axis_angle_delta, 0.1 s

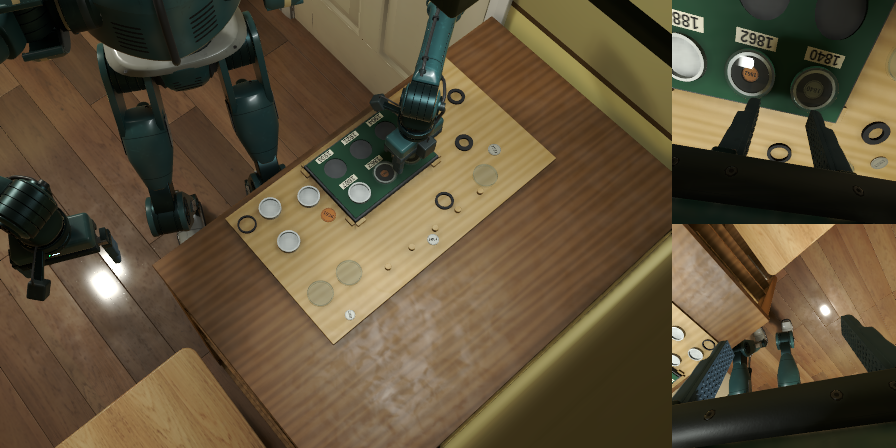R 509 -219 1095, 0 0 -100, 0 -100 0, 110. L 362 395 870, 1 0 -100, -43 90 0, 48. Base. Camera 981 52 2141, -38 12 -92, 27 96 1

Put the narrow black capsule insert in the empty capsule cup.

right position: 0.0 0.0 0.0
left position: -1.2 5.0 0.1; rotation: 1.00 0.01 0.04 0.1
base: 0.0 0.0 0.0
